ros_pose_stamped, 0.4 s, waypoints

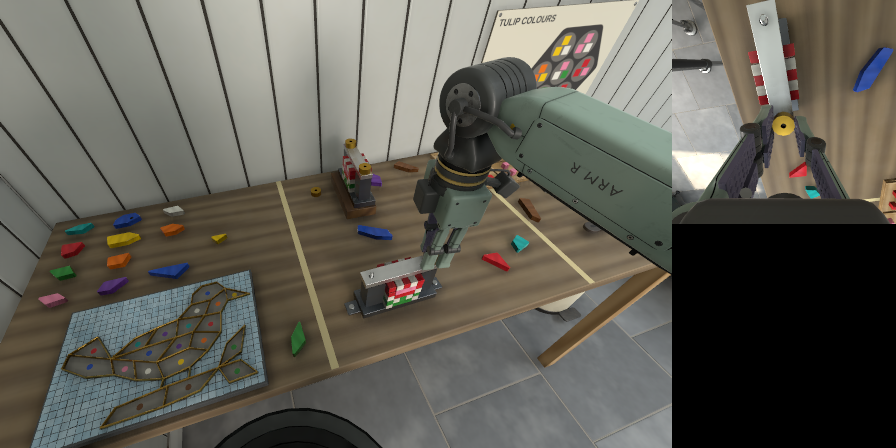R 489 -267 108, 0 0 -100, 99 -17 0, 24. Base. Camera 233 -24 486, 67 -21 -71, -30 -95 0
pose: {position: {x: 0.4885, y: -0.2670, z: 0.1079}, orientation: {x: -0.765, y: -0.644, z: 0.000, w: 0.001}}
gripper: {position: 0.0238}
base: {forward: 0.0000, left: 0.0000, turn_left: 0.000}

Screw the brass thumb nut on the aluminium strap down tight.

pose: {position: {x: 0.4885, y: -0.2671, z: 0.1069}, orientation: {x: -0.942, y: -0.334, z: -0.001, w: 0.001}}
gripper: {position: 0.0388}
base: {forward: -0.0001, left: -0.0001, turn_left: 0.000}
